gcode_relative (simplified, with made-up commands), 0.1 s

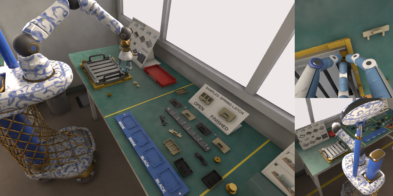R 563 -60 65, 0 -1 -100, -71 -71 0, 11, tips 0 -14 148, 10 7 148, -13 6 148. Base. Camera 148 -963 677, 42 63 -66, 85 -52 6

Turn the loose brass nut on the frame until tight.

G91 G1 X0.4 Y0.6 Z0.1 A-0.2 B0.1 C12.9 S7.8
